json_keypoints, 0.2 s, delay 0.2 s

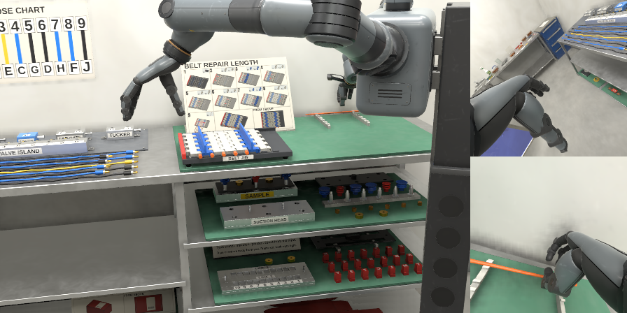R 333 -805 62, 17 -17 -97, 19 -96 20, 4, tips 18 31 108, 25 61 109, 6 44 75, -13 40 67. L 542 404 303, 0 0 -100, -92 -39 0, 96, tips 17 13 122, 29 -106 123, 6 -107 125, -18 -107 121. Base. Camera -87 1515 598, 35 -89 -31, -93 -35 -3
{"right": {"points": [312.4, -784.5, 178.7, 331.1, -793.1, 59.8, 335.8, -816.4, 64.7], "thumb": [17.5, 31.4, 107.8], "index": [25.2, 60.7, 109.2], "middle": [5.6, 43.8, 75.1], "ring": [-13.1, 40.0, 67.0]}, "left": {"points": [541.7, 403.6, 422.8, 488.5, 381.0, 302.7, 595.4, 426.0, 302.8], "thumb": [16.9, 12.6, 122.0], "index": [29.1, -106.0, 123.5], "middle": [5.6, -106.9, 124.6], "ring": [-18.0, -107.0, 121.0]}, "base": [0.0, 0.0, 0.000]}

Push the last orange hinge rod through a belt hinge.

{"right": {"points": [312.2, -784.2, 167.5, 330.9, -792.7, 48.7, 335.6, -816.1, 53.6], "thumb": [17.6, 31.6, 108.0], "index": [25.2, 60.3, 109.0], "middle": [5.6, 43.8, 75.2], "ring": [-13.1, 40.0, 67.2]}, "left": {"points": [541.5, 403.6, 422.8, 488.3, 381.1, 302.7, 595.2, 426.1, 302.9]}}
